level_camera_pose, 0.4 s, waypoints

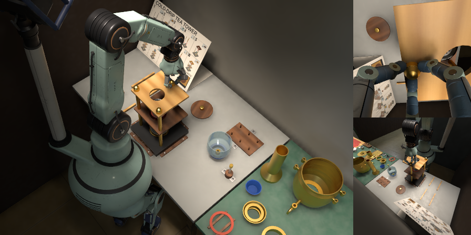R -13 1224 1006, 0 100 0, -100 0 -10, 21, tips 0 -19 146, 16 9 146, -16 10 146. Base. Camera 2256, 0 83 56, 100 -1 0
R497806501500600500400500490021t500500500i500500500m500500500 B500500500

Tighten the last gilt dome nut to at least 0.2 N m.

R497806501500600500435500576005t500513494i482491490m517490490
